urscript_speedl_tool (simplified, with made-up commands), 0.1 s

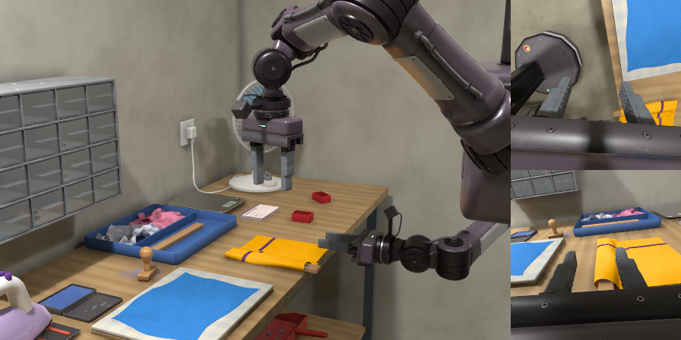R 165 496 1309, -91 -1 41, 41 4 91, 47. L 29 283 1059, 1 100 0, -73 1 68, 59. Base. Camera 1405, 0 24 97, 100 1 0

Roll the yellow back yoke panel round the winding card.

right: speedl(in_tool([-0.006, 0.020, -0.011, -0.09, -0.02, -0.09]), a=5)
right: rq_move(146)
left: speedl(in_tool([0.000, 0.000, 0.000, 0.00, 0.00, 0.00]), a=5)
left: rq_move(118)
set_base([0.000, 0.000, 0.00])
